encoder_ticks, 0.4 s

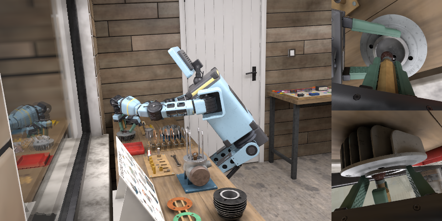R joints 104 8 -69 65 87 -42 -28, 672 116 62, 29 80 -53, -94 35 1, 68. L joints 117 7 -54 38 71 -101 6, 689 118 84, -8 -23 -97, 35 90 -24, 25. Torso joints 262. Base. Camera 51 2115 672, 16 -96 -23, -99 -15 -6
3229,2142,1266,2790,3035,1569,1731,68,3377,2126,1430,2478,2851,896,2116,25,262,0,0,2048

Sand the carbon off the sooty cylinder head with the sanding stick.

3225,2136,1258,2777,3029,1569,1727,59,3325,2184,1444,2648,2858,870,2205,0,261,0,0,2048
